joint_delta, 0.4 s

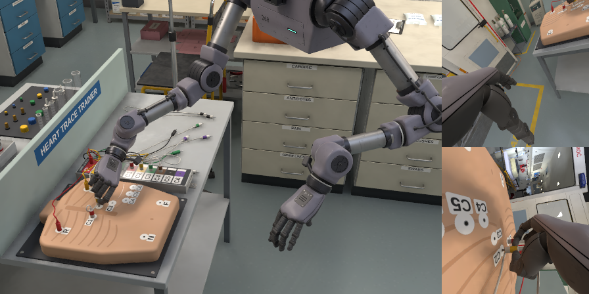R joints 29 -7 52 49 -35 -112, 682 -94 81, 69 -4 -73, 29 93 22, 1, tips 13 35 108, 22 56 110, 5 45 63, -12 43 56, -28 40 51. L joints -34 37 124 15 -50 26, 329 383 141, 0 0 -100, -100 0 0, 96, tips 15 12 123, 26 -105 124, 5 -106 125, -16 -106 122, -40 -102 103. Torso joints 616. Base. Camera 1007 1070 1044, -46 -69 -56, -83 56 -1

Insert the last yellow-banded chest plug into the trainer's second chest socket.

R514529441648504404499t505522488i499480485m500500500r500500499l500499501 L497500501499501501500 B500500500
